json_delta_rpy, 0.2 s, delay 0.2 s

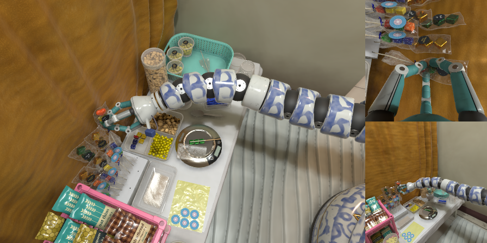R 983 369 481, 47 84 -26, 64 -12 76, 15, tips 0 -7 146, 15 8 146, -20 11 146. Camera 570 471 1185, 32 -32 -89, -74 -67 -3

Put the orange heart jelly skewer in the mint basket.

{"arm": {"grip": 0.00}}
